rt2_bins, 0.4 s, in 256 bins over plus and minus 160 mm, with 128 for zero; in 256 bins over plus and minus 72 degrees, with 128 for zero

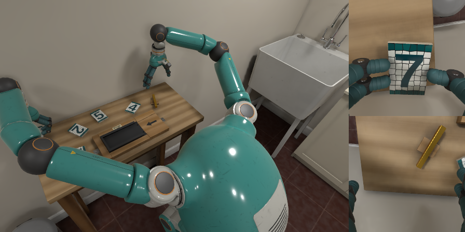R 532 -142 108, 0 -1 -100, 0 100 -1, 126, tips 0 -75 146, 12 74 147, -12 74 147. L 629 415 35, 1 -1 -100, 33 94 -1, 43, tips 0 33 130, 12 -27 130, -12 -27 130. Base. Camera -91 422 715, 46 -53 -71, -70 -71 8

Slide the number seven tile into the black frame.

0 128 128 128 128 128 128 0 128 128 128 128 128 128 128 128 128 98 76 139 128 127 80 198 128 126 128 128 130 128 128 130 128 128 128 128
